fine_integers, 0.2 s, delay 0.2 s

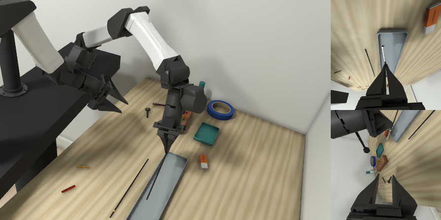R 326 42 141, 72 46 -51, -40 -32 -86, 35. L 509 -20 75, 7 -49 -87, 100 0 7, 3. Camera 590 -714 730, -13 80 -59, 95 27 16
32570,4202,14080,-19372,9916,-6227,3481,50933,-1952,7549,19181,18880,-4307,274

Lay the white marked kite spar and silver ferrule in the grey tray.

32571,4202,14081,-19365,9928,-6232,3481,52496,-3729,4838,20299,17589,-3614,0
